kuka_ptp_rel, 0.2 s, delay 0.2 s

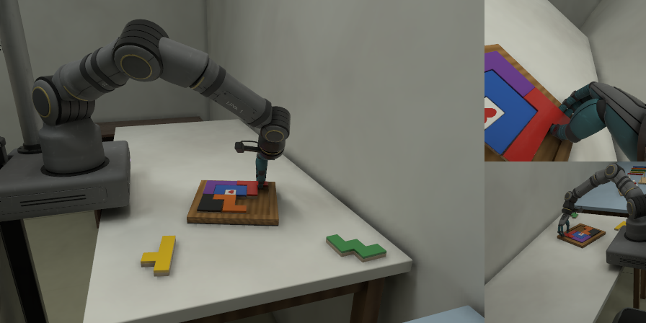R joints 49 60 43 83 1 52 -93, 512 -50 811, -8 2 -100, 31 95 0, 23, tips 12 21 105, 17 56 105, 3 57 105. Torso joints 526. Base. Camera 223 -851 1188, 27 90 -35, 96 -28 0

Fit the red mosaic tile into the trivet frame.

PTP_REL {A1 0.05, A2 -0.16, A3 0.06, A4 0.09, A5 0.04, A6 0.06, A7 0.05}
GRIP(24.7)
SET_thumb({thumb_x 0.1, thumb_y -6.0, thumb_z 1.0})
SET_index({index_x 0.1, index_y 4.0, index_z 1.0})
SET_middle({middle_x 0.0, middle_y 3.0, middle_z 1.0})
